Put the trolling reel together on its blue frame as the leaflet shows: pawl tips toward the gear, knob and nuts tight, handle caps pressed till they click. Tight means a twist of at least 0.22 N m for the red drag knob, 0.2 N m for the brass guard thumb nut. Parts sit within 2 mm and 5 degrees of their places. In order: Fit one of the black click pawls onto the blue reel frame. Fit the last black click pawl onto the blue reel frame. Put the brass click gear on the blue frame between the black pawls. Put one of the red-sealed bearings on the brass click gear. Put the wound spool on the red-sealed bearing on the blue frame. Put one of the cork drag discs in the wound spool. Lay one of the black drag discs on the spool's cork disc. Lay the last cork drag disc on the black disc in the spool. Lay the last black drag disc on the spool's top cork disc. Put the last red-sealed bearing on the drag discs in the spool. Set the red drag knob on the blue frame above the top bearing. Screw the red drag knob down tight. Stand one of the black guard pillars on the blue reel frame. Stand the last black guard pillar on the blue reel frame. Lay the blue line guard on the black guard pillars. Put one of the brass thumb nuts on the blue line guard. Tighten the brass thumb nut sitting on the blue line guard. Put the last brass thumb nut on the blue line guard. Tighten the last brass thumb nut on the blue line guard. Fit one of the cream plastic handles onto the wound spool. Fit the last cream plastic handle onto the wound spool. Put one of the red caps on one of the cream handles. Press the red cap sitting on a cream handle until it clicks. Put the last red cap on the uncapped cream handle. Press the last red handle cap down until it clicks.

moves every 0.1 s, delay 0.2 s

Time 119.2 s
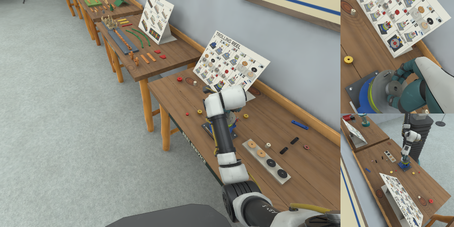C549 R562643371500600500555500584029t516524624i524567625m507568625r490543556l478542551e550627277

R499504499
R499504499
R499503499
R499503499
R499503499
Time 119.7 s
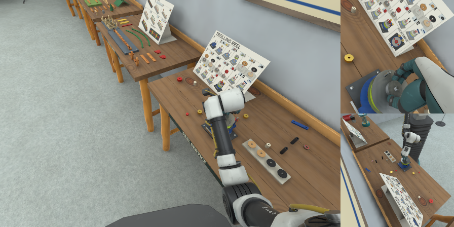C549 R562646371500600500555500584029t516524624i524567625m507568625r490543556l478542551e550628276

R499504499
R499504499
R499503499
R499503499
R499502499
